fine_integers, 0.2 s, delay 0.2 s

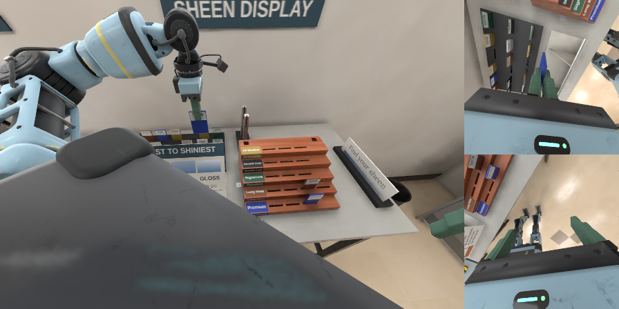R 317 -235 345, 0 0 -100, 1 -100 0, 110. L 372 364 319, 0 0 -100, -79 -62 0, 5. Base. Head 33 47. Camera 82 44 589, 57 38 -73, 55 -83 0
31707,-23496,34458,-31382,-142,-8,11000,37179,36438,31935,28244,-13749,-34,524,0,0,0,5846,8232

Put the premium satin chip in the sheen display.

31729,-23525,34427,-31374,-141,-8,11000,39017,24697,34313,28215,-13732,-27,24,-3,-2,1,5840,8231
